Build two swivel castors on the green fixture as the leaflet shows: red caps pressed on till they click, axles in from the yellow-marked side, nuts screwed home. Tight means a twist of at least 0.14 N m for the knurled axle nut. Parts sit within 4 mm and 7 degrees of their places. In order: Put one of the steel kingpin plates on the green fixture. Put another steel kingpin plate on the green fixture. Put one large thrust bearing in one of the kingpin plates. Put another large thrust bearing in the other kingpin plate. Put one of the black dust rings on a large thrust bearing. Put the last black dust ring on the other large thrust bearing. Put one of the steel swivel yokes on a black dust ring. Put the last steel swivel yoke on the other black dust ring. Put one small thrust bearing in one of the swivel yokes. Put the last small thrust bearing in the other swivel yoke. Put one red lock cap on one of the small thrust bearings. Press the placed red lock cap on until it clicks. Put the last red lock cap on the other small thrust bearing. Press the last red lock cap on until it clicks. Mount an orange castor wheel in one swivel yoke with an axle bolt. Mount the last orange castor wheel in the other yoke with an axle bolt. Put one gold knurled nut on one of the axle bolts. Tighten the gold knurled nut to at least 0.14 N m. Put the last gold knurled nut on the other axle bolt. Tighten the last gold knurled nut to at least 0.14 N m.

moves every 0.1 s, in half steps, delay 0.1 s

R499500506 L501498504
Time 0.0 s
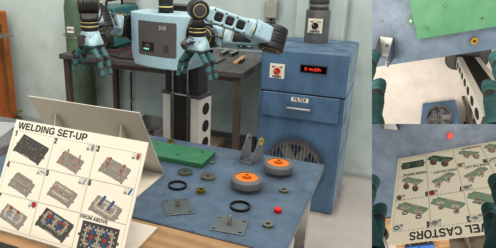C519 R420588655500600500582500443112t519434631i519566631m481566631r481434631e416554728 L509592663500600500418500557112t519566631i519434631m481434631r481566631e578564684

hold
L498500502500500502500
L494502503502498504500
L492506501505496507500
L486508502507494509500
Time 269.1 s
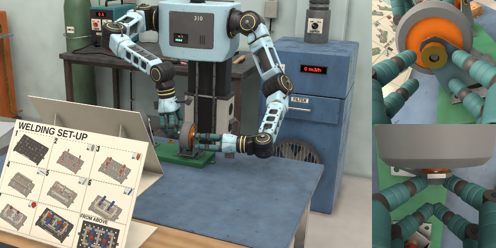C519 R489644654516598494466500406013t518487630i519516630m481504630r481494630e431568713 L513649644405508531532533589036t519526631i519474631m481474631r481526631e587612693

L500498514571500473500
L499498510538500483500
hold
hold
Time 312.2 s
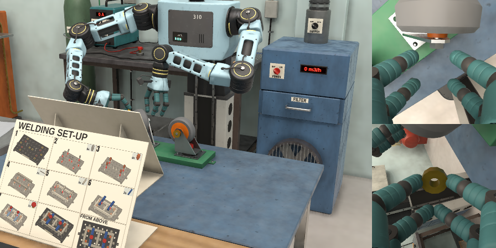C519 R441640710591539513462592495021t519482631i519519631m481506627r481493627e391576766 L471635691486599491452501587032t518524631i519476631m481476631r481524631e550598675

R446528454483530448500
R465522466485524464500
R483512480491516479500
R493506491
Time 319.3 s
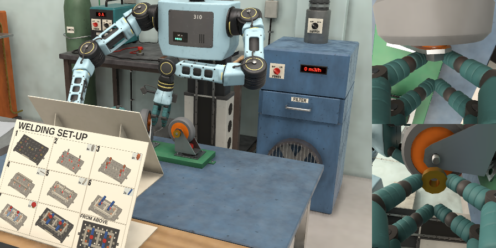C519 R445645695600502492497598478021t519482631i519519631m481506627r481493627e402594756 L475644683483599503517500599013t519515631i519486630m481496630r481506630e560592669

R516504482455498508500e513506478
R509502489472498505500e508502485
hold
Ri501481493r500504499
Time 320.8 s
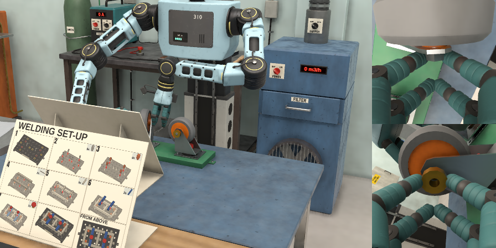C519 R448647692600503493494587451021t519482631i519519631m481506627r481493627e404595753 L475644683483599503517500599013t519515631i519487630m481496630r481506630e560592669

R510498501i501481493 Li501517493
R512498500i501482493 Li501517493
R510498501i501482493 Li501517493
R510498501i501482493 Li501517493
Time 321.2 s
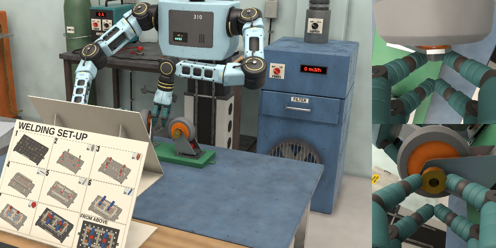C519 R449647691600503493494587451021t519482631i519519631m481506627r481493627e404595753 L475644683483599503517500599013t519515631i519486630m481496630r481506630e560592669

Ri501482493 Li501517493
Ri502482493 Li501517493
Ri502482493 Li501517493
Ri502482493 Li502517493
Ri502482493 Li502517493
Ri502482493 Li502517493
R504498499504500499500i502482493 Li502517493
R504496501524500497500i502482493 Li502517493
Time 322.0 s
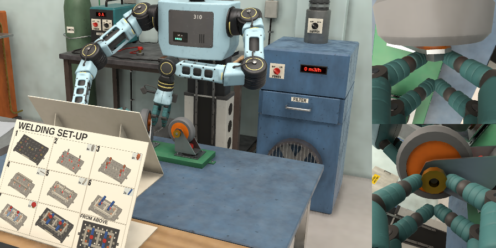C519 R450647691600503493493587451021t519482631i519519631m481506627r481493627e404595753 L475644683483599503517500599013t519515631i519486630m481496630r481506630e560592669

R504492503550500494500i502482493 Li502517493
R505486505587500489500i502482493 Li502517493
R502480504617498483500i502482493 Lt499486494i502521490m500520488r500481489
R502478500637498481500i502482493e499486480 Lt499487495i502519492m500518490r500483491
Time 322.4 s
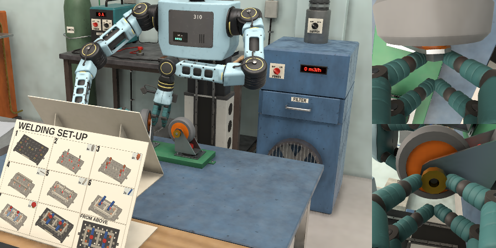C519 R450646692600502493496596473021t519482631i519519631m481506627r481493627e404595753 L475644683483599503517500599013t519515631i519486630m481496630r481506630e560592669

R501478496643496480500i502482493e501484476 Lt500488496i502517493m500516491r500484492
R501478492647496479500i502482493e501484476 Lt500486494i502521490m500520488r500481489
R500482488647496479500i502482493 Lt500484493i502525487m500523485r500477486
R500484486647496479500i502482493 Lt500481491i502528484m500526482r500474483
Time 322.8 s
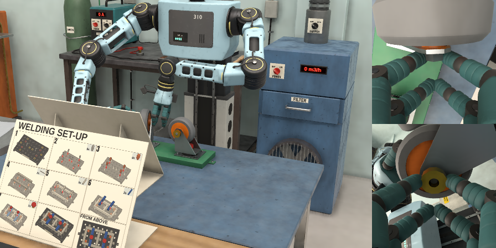C519 R450642691600495494508580559021t519482631i519519631m481506627r481493627e404592750 L475644683483598503517500599013t519515630i519486631m481496630r481506630e560592669

R502488482647496481500i502482493 Lt500487495i502521490m500519489r500481489
R501492480647496481500i502482493 Lt500489496i502517492m500516491r500485491
R501498480647498481500i502482493 Li502517492
R499502480649498479500i502482493e505490479 Lt500487495i502521490m500519489r500481489
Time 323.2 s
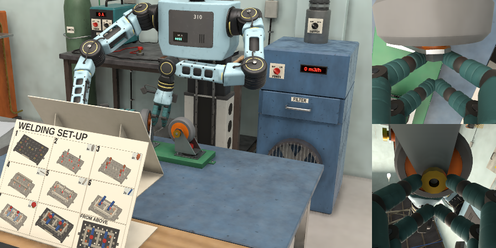C519 R450640687599491489511508599021t519482631i519519631m481506627r481493627e404591747 L475644683483599503517500599013t519515630i519486630m481496630r481507630e560592669

R500506482649498479500i502482493 Lt500484493i502525487m500523486r500477486
R500510484647496479500i502482493 Lt500481492i502528485m500526483r500474484
R502514486647496479500i502482493 Lt500487495i502521490m500519489r500481490
R503518492647496479500i502482493 Li502521490
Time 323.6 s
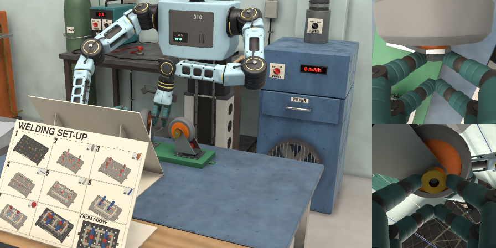C519 R449641684598492483506429571021t519482631i519519631m481506627r481493627e405589745 L476644683483599503517500599012t519515630i519486630m481497630r481507630e560592669

R503518496647496479500i502482493e506488481 Lt500489496i502517492m500515491r500484492
R502520500647498481500i502482493e502490486 Li502518492
R502520502647498481500i502482493e501492494 Lt500487495i502521490m500519489r500480489
R503518508647498481500i502482493e498498500 Lt500484493i502525487m500523486r500477486
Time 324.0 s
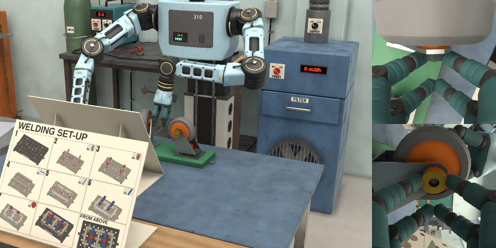C519 R449645683598497480496400494021t519481631i519519631m481506627r481493627e405588742 L476644683483599503517500599013t519515630i519486630m481496630r481507630e560592669

R505516511649498479500i502482493e498502502 Lt500489496i502518492m500515492r500484492
R506514515649498479500i502482493 Li502518492
R506512519649498479500i502482493e498500500 Li502518492
R507506521647498479500i502482493e496500502 Lt500487494i502522489m500519488r500480489
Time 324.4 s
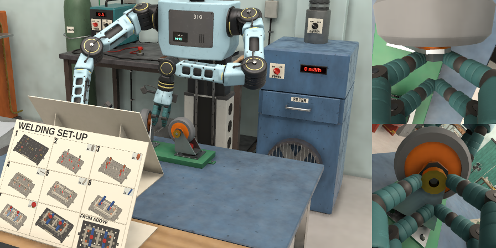C519 R450648685598503481487440421021t519481631i519519631m481506627r481493627e405587743 L476644683483599503517500599013t519515630i519486630m481496630r481507630e560592669

R505502522647498479500i502482493e498498502 Lt500484493i502525487m500523486r500477486
R505498522647496479500i502482493 Lt500482492i502528484m500526483r500474483
R505494522643496480500i502482493 Lt500487495i502521490m500518489r500481490
R504492518625498484500i502482493 Lt500490497i502518492m500515492r500484492
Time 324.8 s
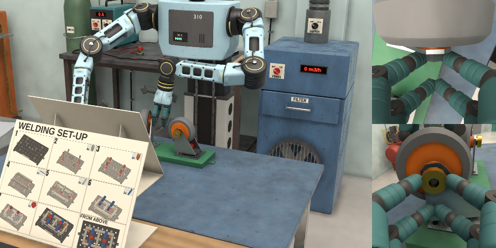C519 R450649688599505487486521403021t519482631i519519631m481506627r481493627e404586743 L475644683483599503517500599012t519515630i519486630m481497630r481507630e560592669

R504490514597498488500t500508498i501486495m500497499r500503499 Li502518492
R503492510562498492500t500503499i501495498m500499499r500501499 Li502518492
Rt500499500i500501500m500501500r500499500 Lt499489496i502518492
Rt500497500i500503500m500503500r500497500 Li503518492
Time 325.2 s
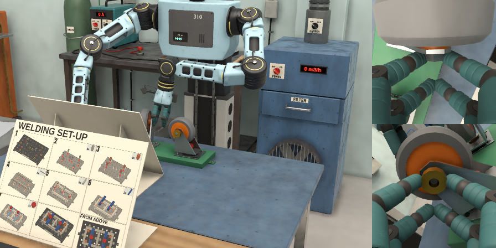C519 R450648690599504491490568427022t519481631i519520631m481507627r481493627e404584741 L476644683483599503517500599013t519515631i519486630m481496630r481507630e560592669

Rt500495500i500504500m500505500r500495500 Lt500487495i502520491m500517490r500482490
Rt500492500i500508500m500514502r500486502 Li502520491
Rt500494500i500506500m500515503r500485503 Lt500489496i503518492m500516491r500484492
Rt500498500i500502500m500513503r500487503 Li502517492
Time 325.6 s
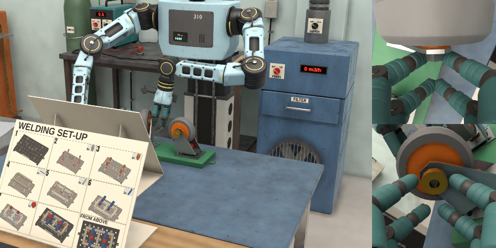C519 R451648690600504491491570429034t519475631i519525631m481514628r481485628e404584741 L475644683483598503517500599013t519515631i519486630m481496630r481507630e560592669

Rm500508502r500492502 Li503517492
Li503518492
Rm500503501 Li503517492
Rr500498500 Li502517492
R500500502 Li502517492
Li502517492
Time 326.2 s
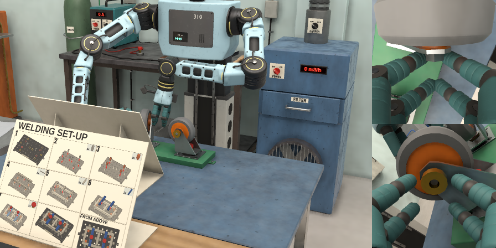C519 R450648690600504491491570429036t519474631i519526631m481526631r481474631e404584741 L475644683483598503517500599013t518515631i519486630m481496630r481507630e560592669

Li502517492
Li502517492
Li502517492
Li502517492
R502500500488500502500 Li502517492
R500502498466502504500 Li502517492
R497504494435502510500 Li502517492
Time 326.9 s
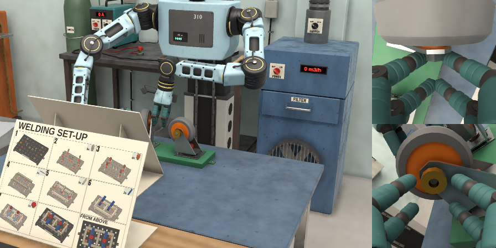C519 R450648690600504491490567427036t519474631i519526631m481526631r481474631e404584741 L475644683483598503517500599013t518515631i519486630m481496630r481507630e560592669

R497504488401502515500 Li502517492
R498504484375502518500 Li502517492
R498502482363502519500 Li502517492
R497498480359504520500e503518508 Li502517492
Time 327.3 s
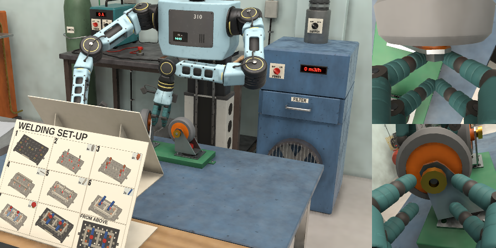C519 R450649688599506487486516402036t519474631i519526631m481526631r481474631e404586743 L475644683483598503517500599013t518515631i519486630m481496630r481507630e560592669

R497494480359504520500 Li502517492
R500492484359502520500 Li502517492
R498486486357502520500 Li502517492
R498484488357502518500 Li502517492
